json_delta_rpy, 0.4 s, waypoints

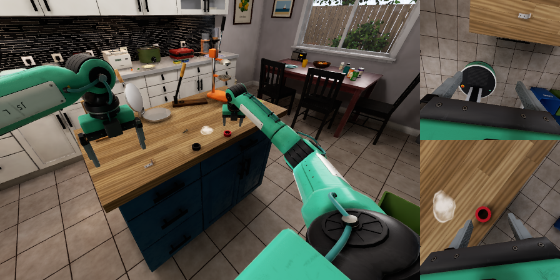R 695 -647 84, 27 -24 -93, -66 -75 0, 72. L 571 -93 249, 0 0 -100, 0 -100 0, 110. Camera 126 -57 560, 64 -50 -58, -61 -79 0

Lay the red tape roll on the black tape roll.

{"right": {"position": {"x": 23.1, "y": 4.7, "z": -27.2}, "rotation": {"roll": -1.7, "pitch": -1.8, "yaw": -3.8}}, "left": {"position": {"x": 0.0, "y": 0.1, "z": 0.0}, "rotation": {"roll": -0.1, "pitch": 0.0, "yaw": 0.0}}}
